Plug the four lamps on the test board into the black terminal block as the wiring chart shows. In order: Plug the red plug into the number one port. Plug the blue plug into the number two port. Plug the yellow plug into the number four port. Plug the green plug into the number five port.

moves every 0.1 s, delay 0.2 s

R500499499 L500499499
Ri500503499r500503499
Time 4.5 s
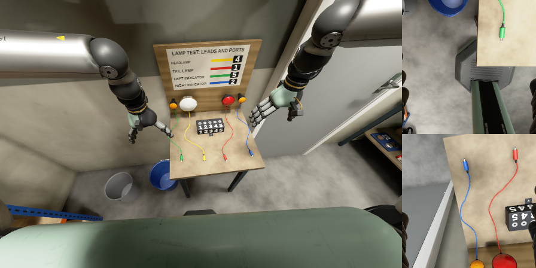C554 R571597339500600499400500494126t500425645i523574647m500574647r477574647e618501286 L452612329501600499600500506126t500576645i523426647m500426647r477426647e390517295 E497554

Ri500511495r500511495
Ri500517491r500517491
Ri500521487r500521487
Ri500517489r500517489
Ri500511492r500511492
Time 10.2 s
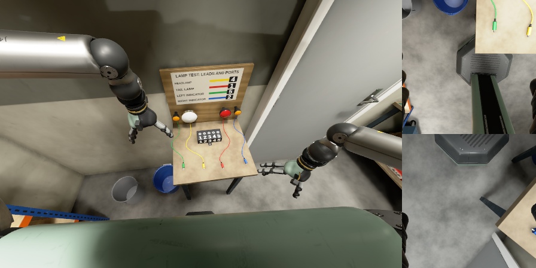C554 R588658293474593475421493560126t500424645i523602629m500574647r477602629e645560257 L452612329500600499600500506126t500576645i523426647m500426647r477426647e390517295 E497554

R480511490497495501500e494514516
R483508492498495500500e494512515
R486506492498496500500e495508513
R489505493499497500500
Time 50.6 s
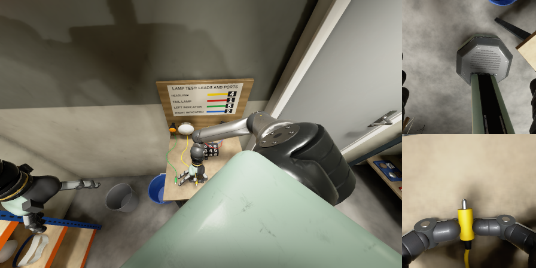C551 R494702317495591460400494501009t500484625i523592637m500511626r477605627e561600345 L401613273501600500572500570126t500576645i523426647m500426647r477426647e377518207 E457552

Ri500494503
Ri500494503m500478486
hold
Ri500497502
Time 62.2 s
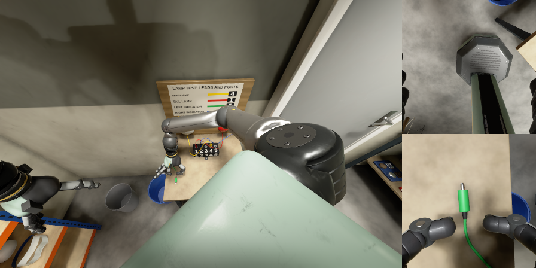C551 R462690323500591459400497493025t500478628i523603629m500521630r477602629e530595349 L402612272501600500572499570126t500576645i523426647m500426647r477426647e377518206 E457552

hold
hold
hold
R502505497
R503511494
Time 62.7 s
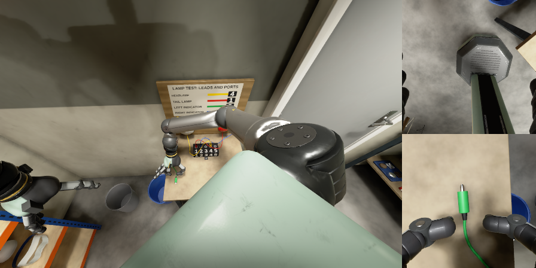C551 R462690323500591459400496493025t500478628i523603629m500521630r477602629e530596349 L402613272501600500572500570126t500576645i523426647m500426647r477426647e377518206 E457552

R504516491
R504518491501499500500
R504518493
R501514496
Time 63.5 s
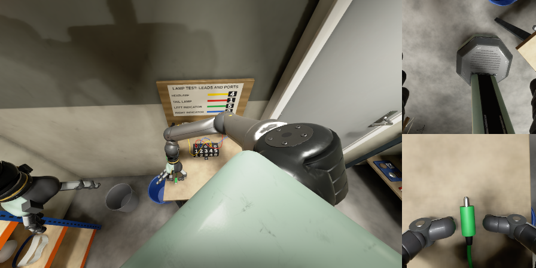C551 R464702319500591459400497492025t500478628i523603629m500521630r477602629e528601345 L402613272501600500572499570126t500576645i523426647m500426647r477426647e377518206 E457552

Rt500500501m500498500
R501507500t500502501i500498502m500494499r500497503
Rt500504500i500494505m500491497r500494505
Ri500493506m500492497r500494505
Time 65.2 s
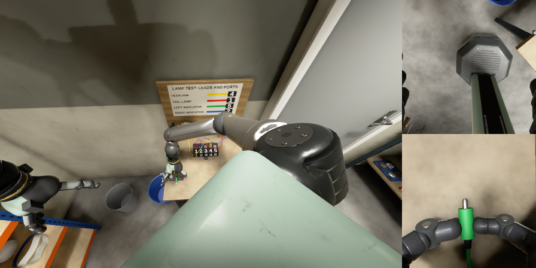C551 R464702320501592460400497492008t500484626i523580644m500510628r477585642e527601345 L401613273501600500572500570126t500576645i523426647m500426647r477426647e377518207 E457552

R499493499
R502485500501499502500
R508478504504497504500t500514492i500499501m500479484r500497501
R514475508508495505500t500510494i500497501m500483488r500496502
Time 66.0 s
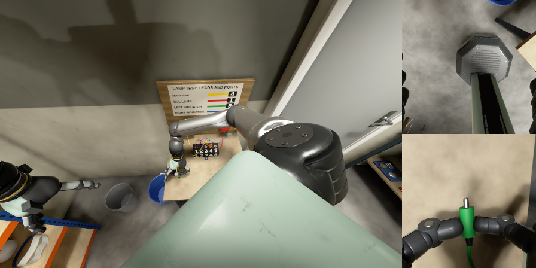C551 R472689326493597475403488481007t500486628i523575646m500511630r477577646e545593351 L402612272501600500572499570126t500576645i523426647m500426647r477426647e377518206 E457552

R525479517515492508500
R527479519515492508500
R530482522515492509500
R534485524514492509500
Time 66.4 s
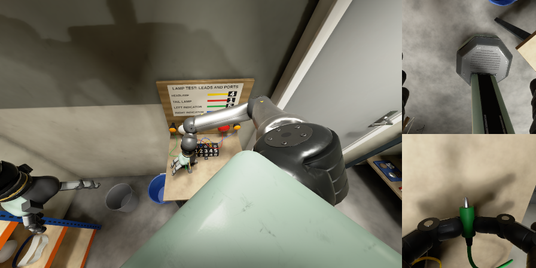C551 R482679334481598496408481466008t500486628i523576645m500511630r477576645e565584352 L402612272501600500572499570126t500576645i523426647m500426647r477426647e377518206 E457552

R536487526514492508500t500507496i500501500m500488493r500501500
R537488527515491509500
R537488527515491509500
R538488528515492509500t500509495m500486491
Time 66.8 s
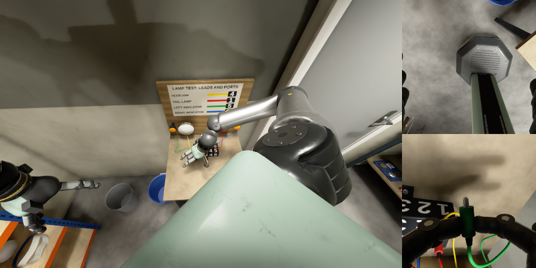C551 R497673346468594514416478450007t500486628i523578645m500511630r477577645e588571347 L402612272501600500572500570126t500576645i523426647m500426647r477426647e377518206 E457552

R537488527515492509500t500510494m500484489
R536488527515492509500t500512493m500481487
R535489526515491510500t500513491m500479484
R531492524515491510500t500515490m500477482
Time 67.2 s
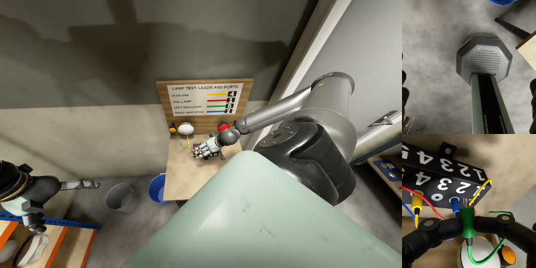C551 R512668360453584529426480436007t500486628i523578645m500511629r477577645e602554339 L401612273501600500572500570126t500576645i523426647m500426647r477426647e377518207 E457552

R523499520516492509500
R514505515516492509500t500517490m500475482
R506510511516492509500
R502514509515492509500
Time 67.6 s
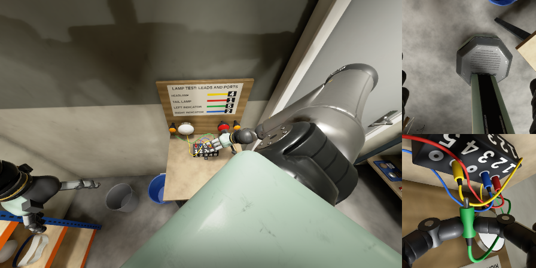C551 R522667369438568539437487423007t500486628i523578645m500511629r477577645e604552337 L401612273501600500572500570126t500576645i523426647m500426647r477426647e376518207 E457552

R500516507515492509500
R500515505514493508500t500515490m500476483
R500516503510495506500t500513491i500499500m500478485
R500515502506497504500t500510494i500498501m500482489r500498501e488529502
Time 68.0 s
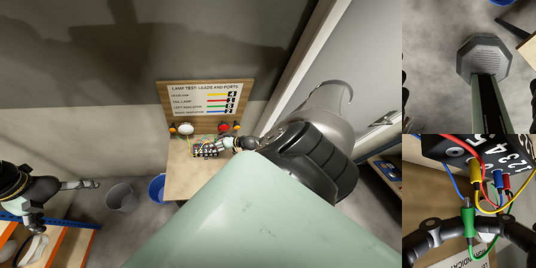C551 R522674373425550543448497414007t500487628i523578645m500512630r477577645e600566338 L401612273501600500572500570126t500576645i523426647m500426647r477426647e377518206 E457552

R499512501504499502500t500507496m500487493e490520502
R499507500r500499501e494511501
R501504498i500500499m500487492r500501500
hold
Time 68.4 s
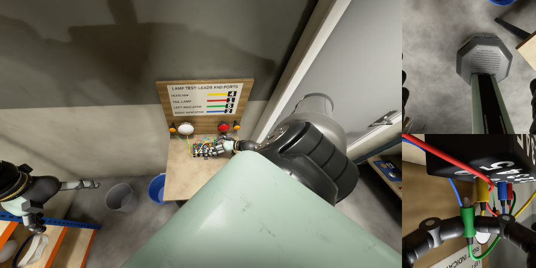C551 R522680374422544544451500413007t500487628i523576646m500511630r477576646e596575338 L401613272501600500572500570126t500576645i523426647m500426647r477426647e377518206 E457552

hold
hold
hold
R500501499501500504500
R501504499503500508500
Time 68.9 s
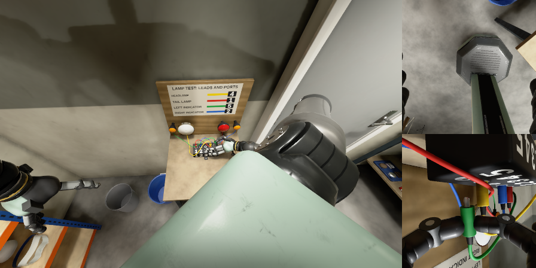C551 R522680374422545544451500413007t500487628i523576645m500511630r477577646e596575339 L401613273501600500572500570126t500576645i523426647m500426647r477426647e377518207 E457552

R501506498505500510500
R501507498505500510500t500508494i500501500m500485491
R501507497503500506500
R501506498t500508495m500486492
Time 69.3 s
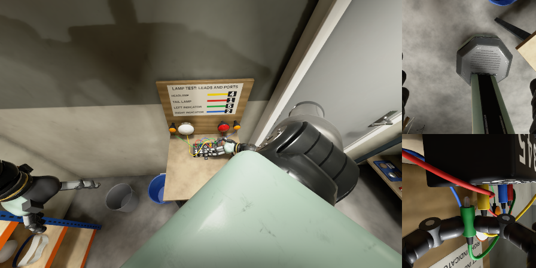C551 R523682374418533546451498413007t500487628i523576645m500511630r477577646e593587336 L401613273501600500572500570126t500576645i523426647m500426647r477426647e377518206 E457552

R500504499501501501500m500487492
R500503498
R500502498m500486492
Rt500510494m500483490
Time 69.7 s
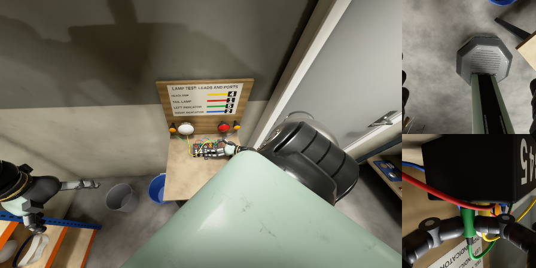C551 R523685375417528547450498413007t500486628i523577645m500511630r477577645e591591334 L401613273501600500572500570126t500576645i523426647m500426647r477426647e377518207 E457552

Rt500512492m500481487
Rt500514491m500478485
R500501498t500516489m500475482
R500503498m500474481
R501505497
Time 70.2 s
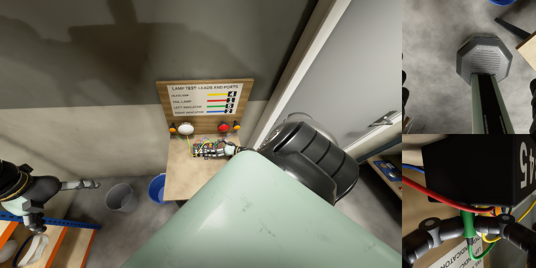C551 R523685375417528547450498413007t500486628i523577645m500511630r477577645e591591334 L401613273501600500572500570126t500576645i523426647m500426647r477426647e377518207 E457552

R502507497
R502509497
R502511496
R502511496
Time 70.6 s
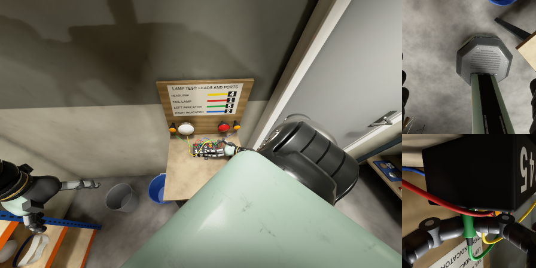C551 R523686375417528548450499413007t500487628i523577645m500511630r477577645e591593334 L401613273501600500572499570126t500576645i523426647m500426647r477426647e377518207 E457552

R502508496t500517489m500474480
hold
hold
hold
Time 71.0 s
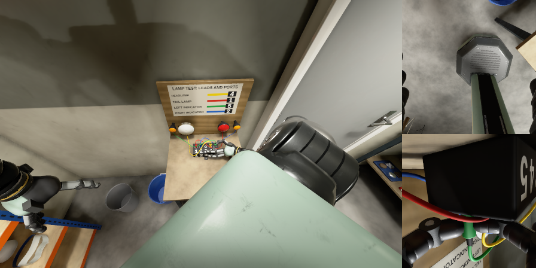C551 R523687375417527548450499413007t500486628i523577645m500511630r477577645e590595334 L401613273501600500572499570126t500576645i523426647m500426647r477426647e377518207 E457552

R502505497
R501502497
R500500498500500500500
R500497499501500501500
hold
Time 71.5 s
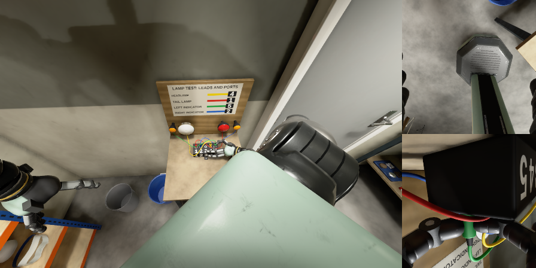C551 R523687375417528548450499413007t500487628i523577645m500511630r477577645e591594333 L401613273501600500572500570126t500576645i523426647m500426647r477426647e377518207 E457552

Rt500516490m500475482
Rt500517489m500474481
Rm500473480
hold
Rt500511492i500507497m500481486r500507497
Rt500500498i500514493m500496495r500516491
Rt500492502i500518489m500508500r500518490
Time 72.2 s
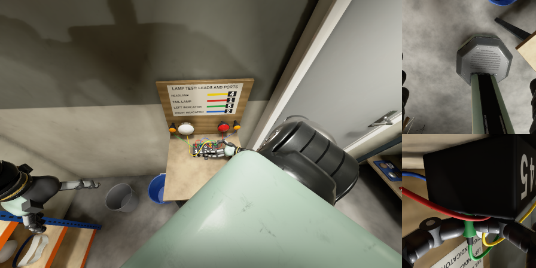C551 R523686374416527548450499413007t500487629i523577645m500511631r477577645e590594333 L401612272501600500572500570126t500576645i523426647m500426647r477426647e376518206 E457552

Rt500490502m500510500r500517488
Rt500490502i500512491m500510501r500512491
Rt500495500i500509493m500505501r500508493
Rt500499499i500505496m500501500
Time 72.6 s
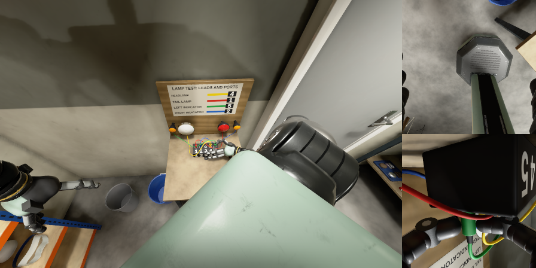C551 R523686375416527548450499413020t500480630i523595635m500518630r477597634e590594333 L401613273501600500572500570126t500576645i523426647m500426647r477426647e377518207 E457552

Ri500503498r500501499
R502499497r500503497
R504498496
R508495494r500503497
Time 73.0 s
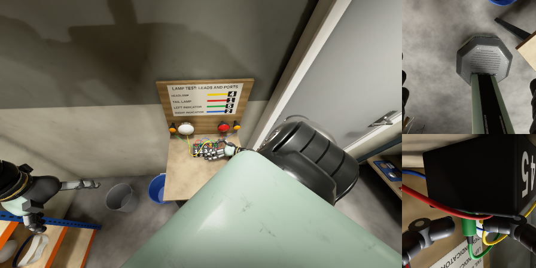C551 R523686374416527548450499413026t500478629i523603629m500521631r477600631e591594333 L401613273501600500572500570126t500576645i523426647m500426647r477426647e377518207 E457552

R512491491
R517485486499500499500r500503497
R522481482499500497500
R526478476498499495500
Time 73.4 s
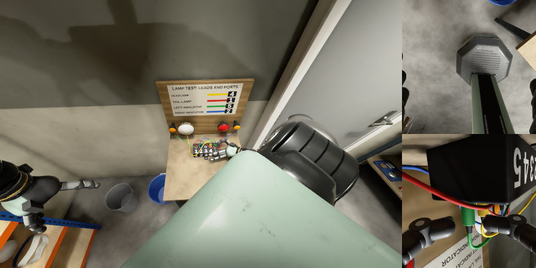C551 R527683372417528548450499413025t500478629i523603629m500521630r477600631e594589333 L401613273501600500572500570126t500576645i523426647m500426647r477426647e377518206 E457552

R527478472497499494500
R527479470497499493500
R525480472497499494500
R519485479497499495500
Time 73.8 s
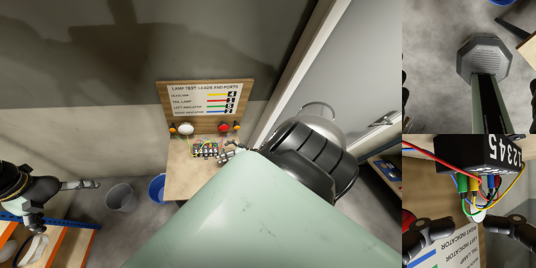C551 R539675361419537546450499413025t500478629i523603629m500521630r477601631e602573334 L401613273501600500572500570126t500576645i523426647m500426647r477426647e376518207 E457552

R512490486498500497500
R506495492
hold
R500499499500499500500
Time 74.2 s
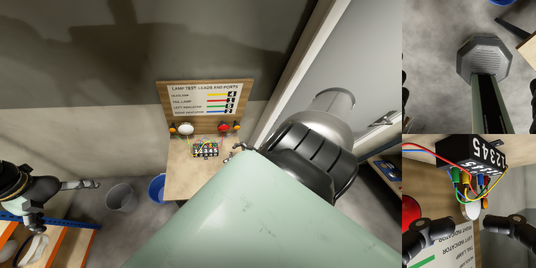C551 R546669354422544545450500413025t500478629i523603629m500521630r477601631e604566334 L401613273501600500572500570126t500576645i523426647m500426647r477426647e376518207 E457552

hold
hold
hold
hold
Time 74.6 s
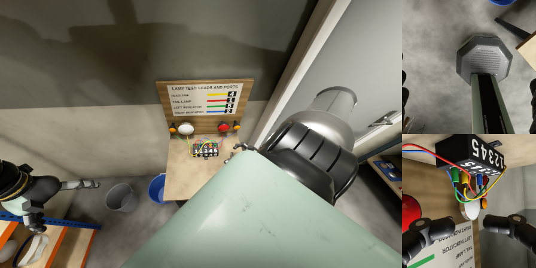C551 R547669353421544544451500413025t500478629i523603629m500521630r477600631e604566334 L401613273501600500572500570126t500576645i523426647m500426647r477426647e376518207 E457552

hold
hold
hold
hold
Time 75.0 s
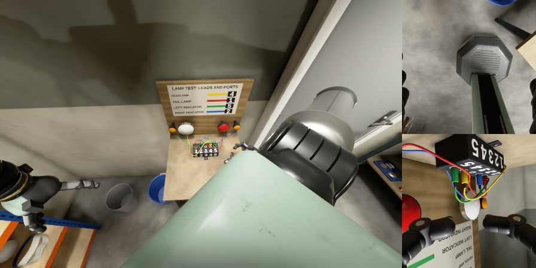C551 R547669353421544544451500413025t500478629i523603629m500521630r477600631e604566334 L401613273501600500572500570126t500576645i523426647m500426647r477426647e376518207 E457552

hold
hold
hold
hold
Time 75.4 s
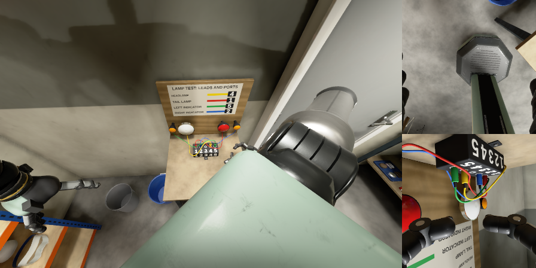C551 R547669353421544544451500413025t500478629i523603629m500521630r477600631e604566334 L401613273501600500572500570126t500576645i523426647m500426647r477426647e376518207 E457552

done
